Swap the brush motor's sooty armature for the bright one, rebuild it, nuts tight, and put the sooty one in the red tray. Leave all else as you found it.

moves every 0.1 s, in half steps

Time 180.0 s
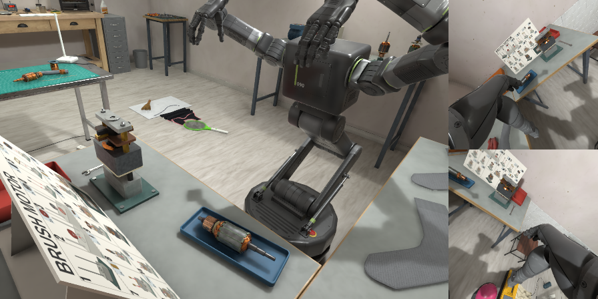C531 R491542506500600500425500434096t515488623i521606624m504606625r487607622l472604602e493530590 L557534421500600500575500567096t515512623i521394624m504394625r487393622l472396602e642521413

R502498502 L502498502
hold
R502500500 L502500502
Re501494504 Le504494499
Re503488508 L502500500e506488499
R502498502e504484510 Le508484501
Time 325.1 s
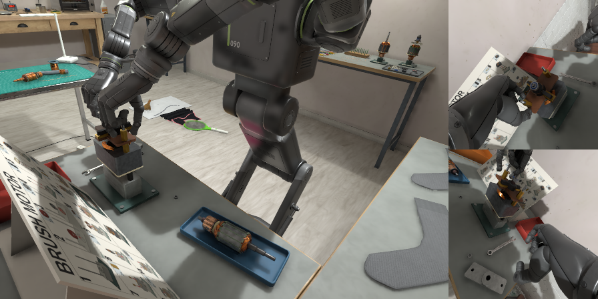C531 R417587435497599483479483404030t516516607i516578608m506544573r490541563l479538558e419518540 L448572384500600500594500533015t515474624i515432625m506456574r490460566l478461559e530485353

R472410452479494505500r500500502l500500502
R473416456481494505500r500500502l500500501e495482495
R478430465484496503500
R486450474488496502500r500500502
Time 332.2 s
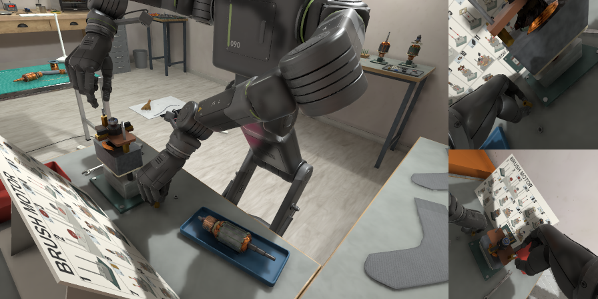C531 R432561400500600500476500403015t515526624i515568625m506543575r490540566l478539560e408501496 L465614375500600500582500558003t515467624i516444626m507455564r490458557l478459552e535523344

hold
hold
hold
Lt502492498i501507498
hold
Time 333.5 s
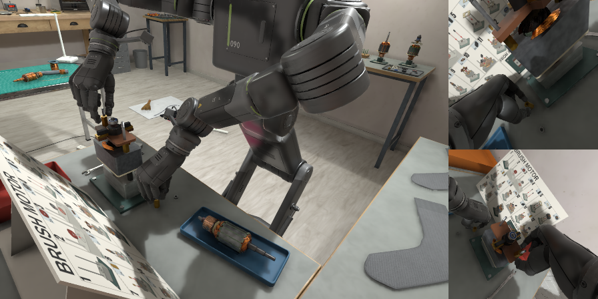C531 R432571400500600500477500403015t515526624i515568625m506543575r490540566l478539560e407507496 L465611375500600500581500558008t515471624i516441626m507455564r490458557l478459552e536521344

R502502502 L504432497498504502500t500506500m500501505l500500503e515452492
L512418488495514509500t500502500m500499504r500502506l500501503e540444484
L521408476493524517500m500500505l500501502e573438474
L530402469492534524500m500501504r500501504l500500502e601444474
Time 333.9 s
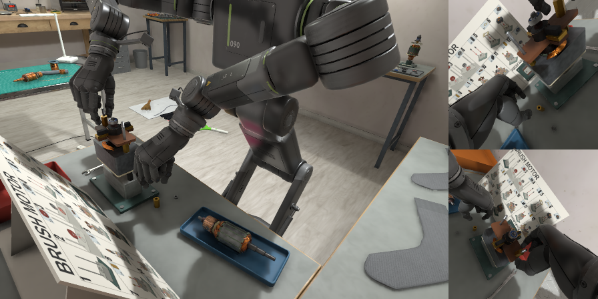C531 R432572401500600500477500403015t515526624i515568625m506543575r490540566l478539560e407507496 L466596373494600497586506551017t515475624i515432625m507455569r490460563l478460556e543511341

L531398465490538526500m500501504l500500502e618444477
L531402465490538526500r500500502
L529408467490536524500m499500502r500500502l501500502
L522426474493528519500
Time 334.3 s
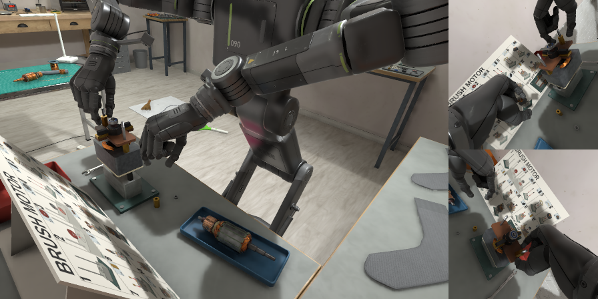C531 R432572400500600500477500403015t515526624i515568625m506543575r490540566l478539560e407507496 L471577366476597494593525527016t515474624i515432625m507456573r490460565l478460558e567502338

L515446481494522515500l501500501
L509472491l500501501
L504488497
hold
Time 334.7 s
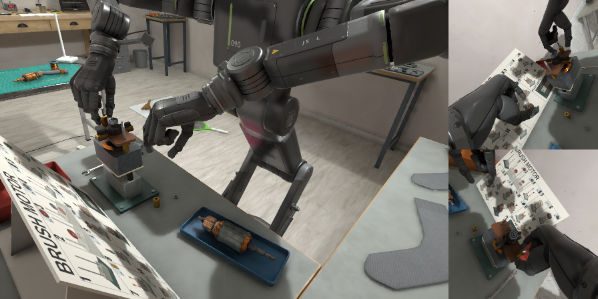C531 R432572400500600500477500403015t515526624i515568625m506543575r490540566l478539560e407507496 L473570363469595494593531517015t515474624i515432625m506457574r490460566l478461559e576500338

hold
Ll501500500
hold
L503498504
hold
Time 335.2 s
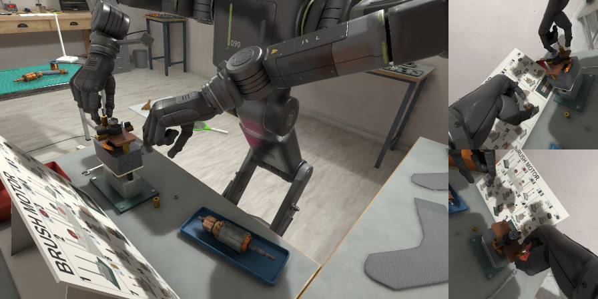C531 R432572400500600500477500403015t515526624i515568625m506543575r490540566l478539560e407507496 L473570363469595494593531518015t515474624i515432625m506457574r490460566l479461559e576500338

R500498502 L501498504
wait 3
Rt500504500i500497500
hold
Rt500504500i500497500
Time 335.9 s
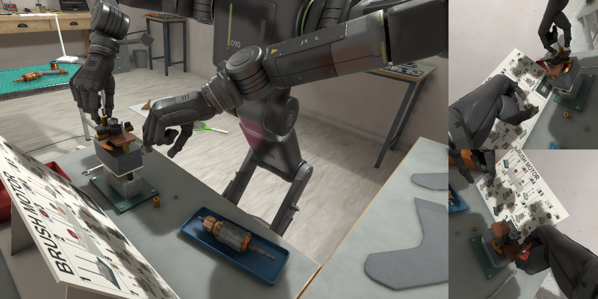C531 R432572400500600500477500403011t515528624i515566625m506543574r490540566l478539560e407507496 L473570364469595494593531518015t515474624i515432625m506457574r490460566l479461559e576500338

Rt500504500i500496500
hold
Rt500503500i500496500
Rt500503500i500496500
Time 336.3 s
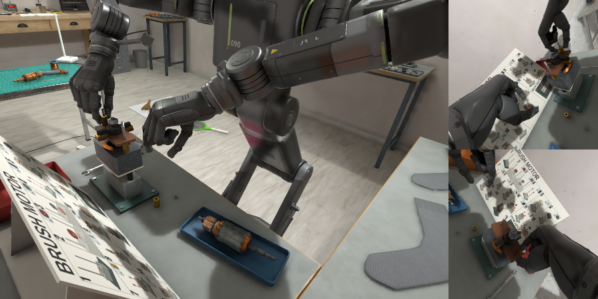C531 R432572400500600500477500403006t515532624i515563625m506543574r490540566l478539560e407507496 L473570364469595494593531518015t515474624i515432625m506457574r490460566l479461559e576500338

Rt500503500i500496500
Rt500503500i500496500
Rt500499500i500499500
Rt501504499i501496499m500500499r500500499l501500499
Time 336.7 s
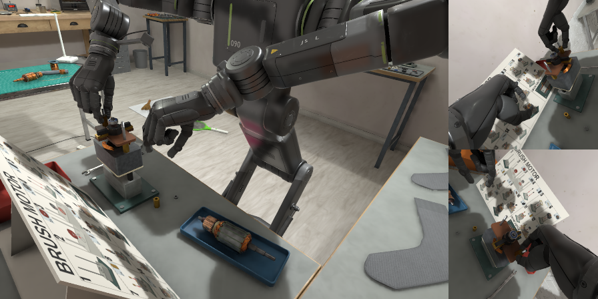C531 R432572400500600500477500403003t515533624i516559626m506543574r490540566l478539560e407507496 L473570364469595494593531518015t515474624i515432625m506457574r490460566l479461559e576500338

Rt501507498i501494498m500500497r500500497l501500497
hold
Rt501507498i501494498m500500497r500500497l501500497
Rm500500497r500500497l500500498
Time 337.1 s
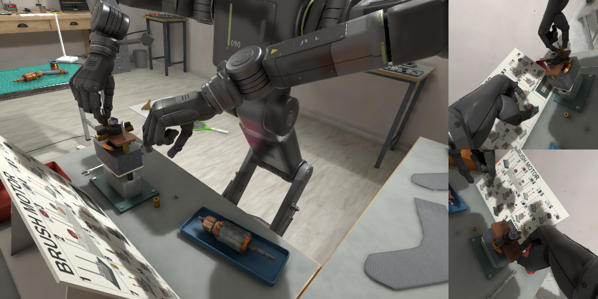C531 R432572400500600500477500403001t515535624i516558625m506544571r490540563l479539556e407507496 L473570364469595494593531518015t515474624i515432625m506457574r490460566l479461559e576500338

Rt500507498i501494498m500500497r500500497l500500498
Rm500500497r500500497l500500498
R502496502
R502486502m500500497r500501498l500501498
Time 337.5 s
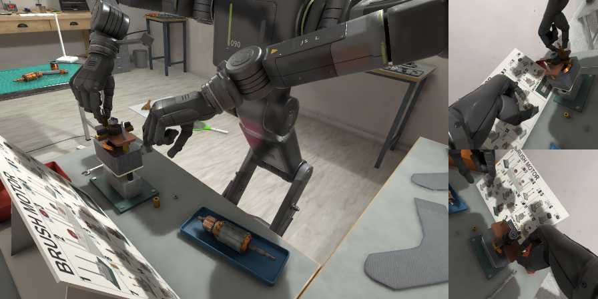C531 R432572400500600500477500403001t515535624i516558625m506544568r490540560l479539554e407507496 L473570364469595494593531518015t515474624i515432625m506457574r490460566l479461559e576500338

R502476502
R500472502
R500470502t502506498m500501498r499501498l500501499
R502462502
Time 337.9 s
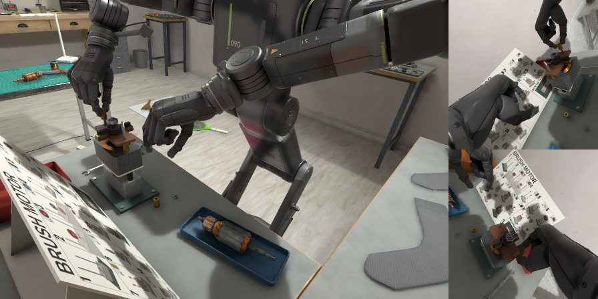C531 R432566400500600500477500403002t515535624i516559625m506544565r490542558l478541552e407505497 L473570364469595494593531518015t515474624i515432625m506457574r490460566l479461559e576500338

R503454504
R503444508e504468514
R507444519
R516462552500502500500 L502498502
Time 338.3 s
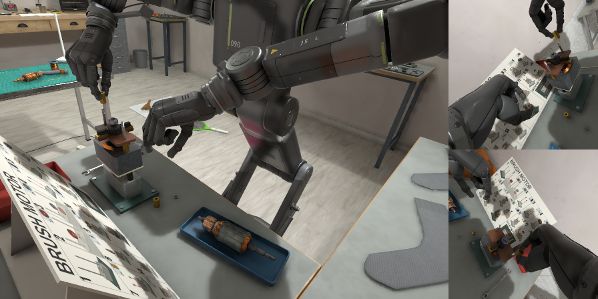C531 R432556403500600500477500403002t516535624i516559625m506545565r490542557l478541552e408500499 L473570364469595494593531518015t515474624i515432625m506457574r490460566l479461559e576500338

R526488587
R531506608500504500500
R531520608
R525550583
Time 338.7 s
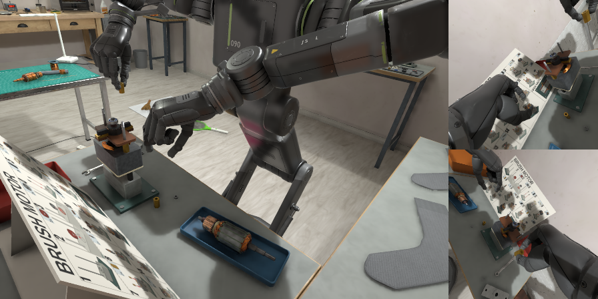C531 R438559422499600499475499403002t516535624i516558625m506545565r490542557l478541552e410503516 L473570364469595494593531518015t515474624i515432625m506457574r490460566l479461559e576500338

R517580554e507536545
R508598525
R503604508
R502604500
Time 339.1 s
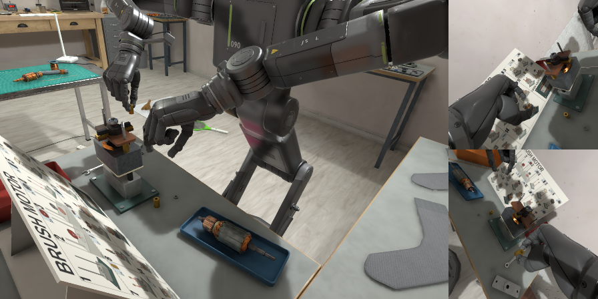C531 R439578427500600500475500403002t516535624i516558625m506545565r490542557l478541552e410511521 L473570364469595494593531518015t515474624i515432625m506457574r490460566l479461559e576500338

R500604500
R500606502e495546479
R502604502e497550478
R502600500e498550476
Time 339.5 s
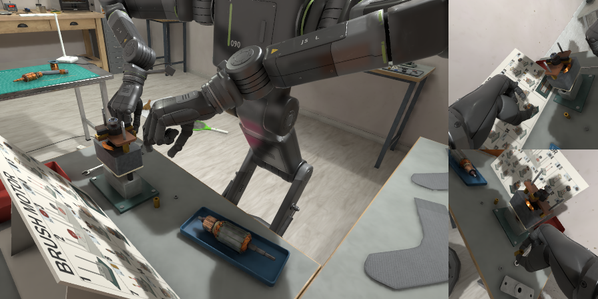C531 R439599427500600500475500403002t516535624i516558625m506545565r490542557l478541552e409520516 L473570364469595494593531518015t515474624i515432625m506457574r490460566l479461559e576500338

R502594500e501550478
R500572500e501538484
R502550502e502528488
R500528502t500506499r500501500
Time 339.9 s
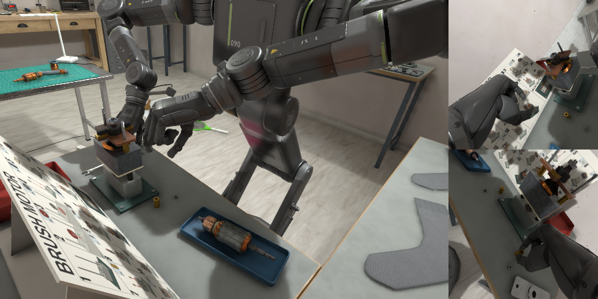C531 R440612427500600500475500403002t516535624i516558625m506545565r490542557l478541552e409528513 L473570364469595494593531518015t515474624i515432625m506457574r490460566l479461559e576500338

R502516502
R500506500
hold
R500498500
hold
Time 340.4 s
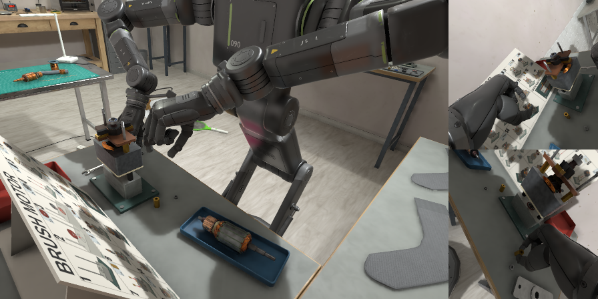C531 R439614427500600500475500403002t515535624i516558625m506545565r490543557l478541552e410530512 L473570364469595494593531518015t515474624i515432625m506457574r490460566l479461559e576500338

hold
Rt500503499i500497499
Rt500499500i500499500
Ri500501500
Rt500499500i500502500
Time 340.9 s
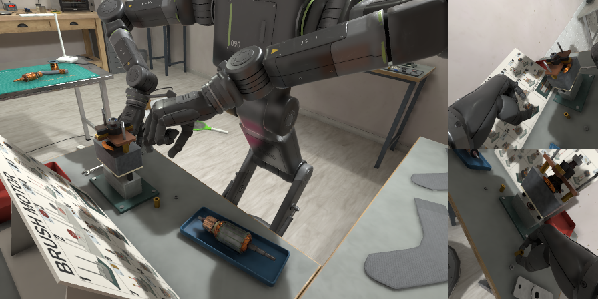C531 R439614427500600500475500403004t515533624i516559625m506545565r490543557l478541552e410530512 L473570364469595494593531518015t515474624i515432625m506457574r490460566l479461559e576500338

Rt500498500i500503500
Rt500497500i499503500
Rt500493500i499506500m500500502r500500502l500499502
Ri499506500l500499504
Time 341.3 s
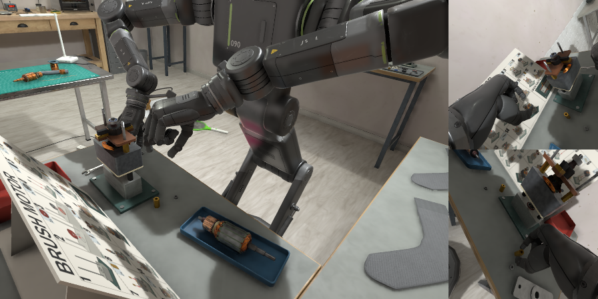C531 R439614427500600500475500403011t515528624i515564625m506545566r490542558l478540553e410530512 L473570364469595494593531518015t515474624i515432625m506457574r490460566l479461559e576500338

Rm500498505r500497504l500499503
Rm500499504r500499503
Rl501500502
Rm500500502r500500502
Rm500500502r500500502
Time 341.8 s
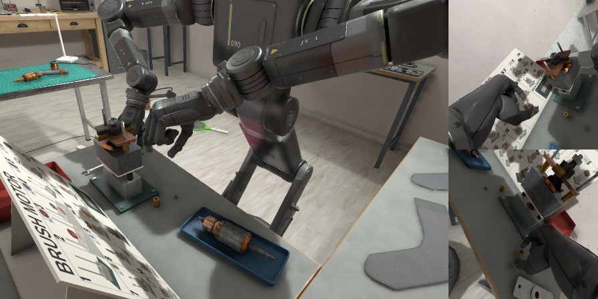C531 R439614427500600500475500403015t515526624i515568625m506543571r490541563l479540557e410530512 L473570364469595494593531518015t515474624i515432625m506457574r490460566l479461559e576500338

Rm500500502r500500502l500500502
R502488500m500500502r500500502
R502470500m500500502r500500502
R500452500500502500500m500500502l501500501
R498438500r500499501
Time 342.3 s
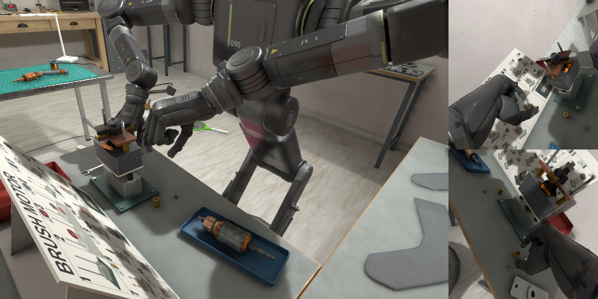C531 R439609427500600500475500403015t515526624i515568625m507543573r490541565l478540559e409527513 L473570364469595494593531518015t515474624i515432625m506457574r490460566l479461559e576500338

R490426504500506500500
R479414505500512500500l500499501e502452526
R466404505500518500500
R458398505500520500500
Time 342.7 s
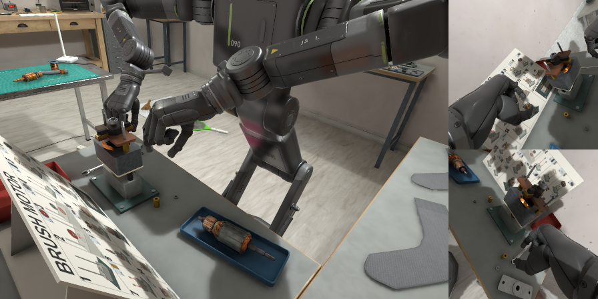C531 R435593428500600500468500405015t515526624i515568625m507543573r490540566l479539560e410519518 L473570364469595494593531518015t515474624i515432625m506457574r490460566l479461559e576500338

R454398505500522500500
R455402507500522500500
R462416506500520500500m500500501
R472434504500516500500
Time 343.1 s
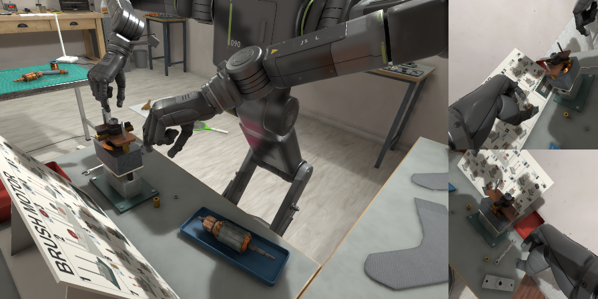C531 R428577429500600499456499410015t515526624i515568625m507543573r490540566l478539560e412512525 L473570364469595494593531518015t515474624i515432625m506457574r490460566l479461559e576500338

R482460503500510500500
R492480501
hold
hold
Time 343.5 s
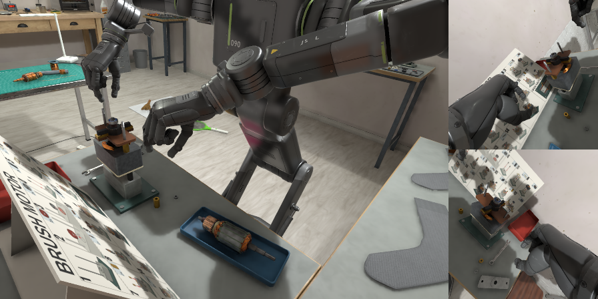C531 R424570429500600499450500413015t515526624i515568625m507543574r490540566l478539560e412511526 L473570364469595494593531518015t515474624i515432625m506457574r490460566l479461559e576500338

hold
hold
hold
R502500498
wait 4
Rt500496501i500506501m499500504r500500501
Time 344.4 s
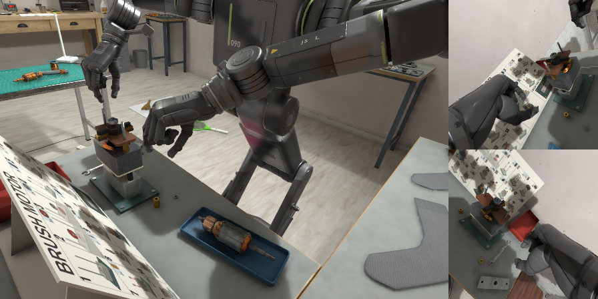C531 R424570429500600499451500413015t515526624i515568625m507543574r490540566l478539560e412511525 L473570364469595494593531518015t515474624i515432625m506457574r490460566l479461559e576500338

Rt500485502i500517502m499505522r500498512l501499504
Rt500472501i503527501m497527543r498513541l501501525
Rt500468498i506530498m496552545r497542553l497524545
Rt500476496i506521496m497557527r497565540l492558539
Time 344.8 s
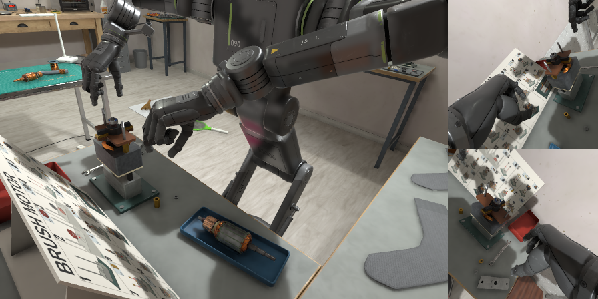C531 R424570429500600499451500413066t515500626i518595627m503567618r488551607l479540587e412511526 L473570364469595494593531518015t515474624i515432625m506457574r490460566l479461559e576500338

Rt500488497m501534507r500549516l492562517
Ri501503499m502517500r501528501l496538499
Rr500512498l500514495
Rl501506497
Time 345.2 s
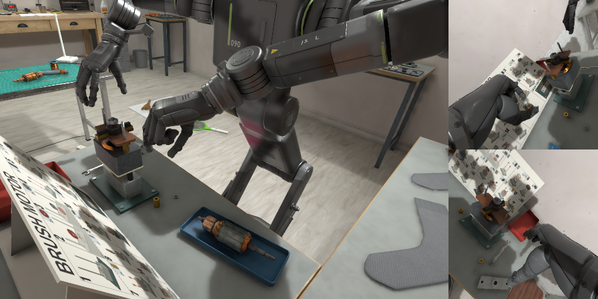C531 R424570429500600499451500413096t515488623i521604625m504605626r488604622l472599605e412511526 L473570364469595494593531518015t515474624i515432625m506457574r490460566l479461559e576500338

R502496498r500503499
R505488483500506500500e493484469
R512476462500512500500
R520460434500520500500
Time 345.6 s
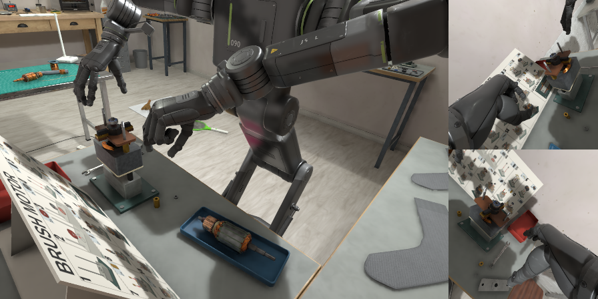C531 R425568426500600499447500415096t515488623i521605625m504606626r488607621l472604602e411508521 L473570364469595494593531518015t515474624i515432625m506457574r490460566l479461559e576500338

R527450415500524500500
R535450399500528500500
R540460394500526500500e499458352
R549484399500520500500
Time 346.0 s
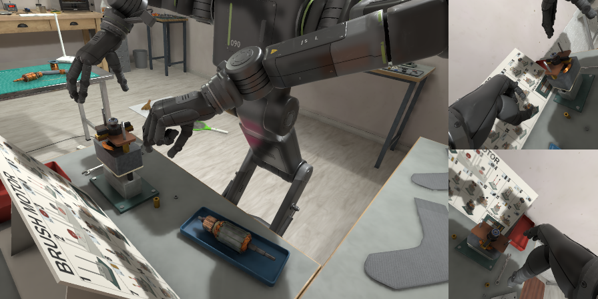C531 R431559408500600500434500425096t515488623i521605625m504606626r488607621l472604602e408501495 L473570364469595494593531518015t515474624i515432625m506457574r490460566l479461559e576500338

R552508409500512502500
R548522430
R535522454
R519512479
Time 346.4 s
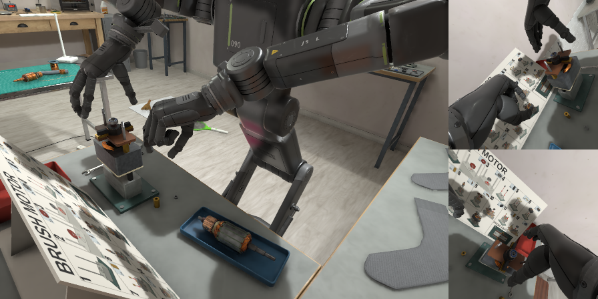C531 R440562393500600500430500429096t515488623i521605625m504606626r488607621l472604602e411501474 L473570363469595494593531518015t515474624i515432625m506457574r490460566l479461559e576500338

R507504495
hold
hold
hold
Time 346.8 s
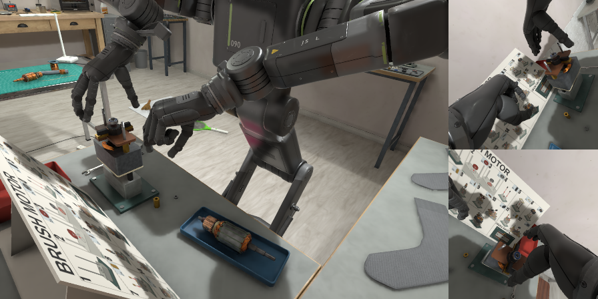C531 R441563392499600500430500429096t515488623i521605625m504606626r488607621l472604602e411502473 L473570364469595494593531518015t515474624i515432625m506457574r490460566l479461559e576500338

hold
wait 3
R499498504
hold
hold
